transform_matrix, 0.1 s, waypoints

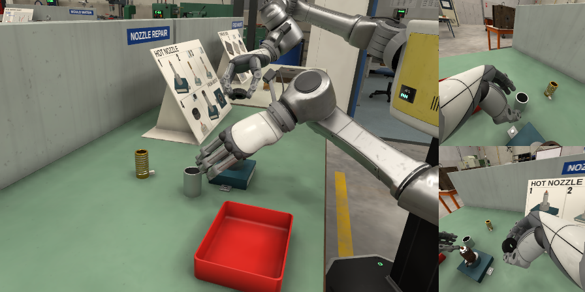R 607 -90 170, 23 61 -76, 94 -35 0, 31, tips 15 26 134, 26 73 135, 7 74 135, -11 68 131. L 710 157 89, 43 -48 -77, -74 -67 0, 47, tips 13 -19 134, 25 -83 135, 7 -83 136, -11 -83 131. Camera 811 763 374, -17 -91 -38, -99 16 4
right matrix: 0.264 0.938 0.225 0.607 0.713 -0.347 0.609 -0.090 0.649 0.000 -0.761 0.170; gripper: 0.031; thumb: 0.015 0.026 0.134; index: 0.026 0.073 0.135; middle: 0.007 0.074 0.135; ring: -0.011 0.068 0.131
left matrix: 0.510 -0.744 0.431 0.710 -0.572 -0.668 -0.476 0.157 0.643 -0.004 -0.766 0.089; gripper: 0.047; thumb: 0.013 -0.019 0.134; index: 0.025 -0.083 0.135; middle: 0.007 -0.083 0.136; ring: -0.011 -0.083 0.131

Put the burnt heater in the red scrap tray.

right matrix: 0.264 0.938 0.226 0.607 0.713 -0.347 0.609 -0.090 0.649 0.001 -0.761 0.170; gripper: 0.017; thumb: 0.018 0.049 0.128; index: 0.024 0.058 0.131; middle: 0.007 0.068 0.133; ring: -0.011 0.069 0.131
left matrix: 0.454 -0.800 0.393 0.641 -0.608 -0.600 -0.520 0.116 0.652 -0.003 -0.759 0.128; thumb: 0.014 -0.019 0.134
